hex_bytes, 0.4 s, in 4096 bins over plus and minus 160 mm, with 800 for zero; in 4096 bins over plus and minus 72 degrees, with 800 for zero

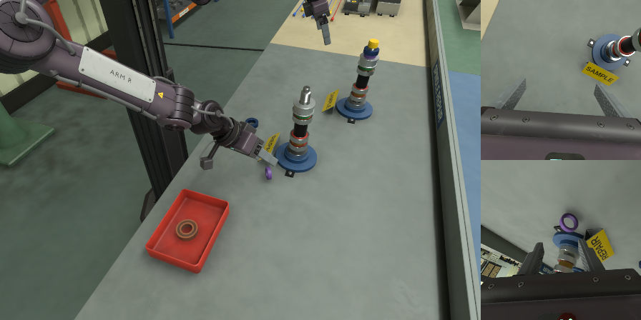R 54 576 579, 66 74 14, -58 38 73, 55. L 274 456 1053, 34 94 1, 2 0 -100, 110. Base. Camera 1477, -1 71 70, 100 1 0

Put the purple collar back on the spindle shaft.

8428388927EC831B50805800800800800800800000800800800
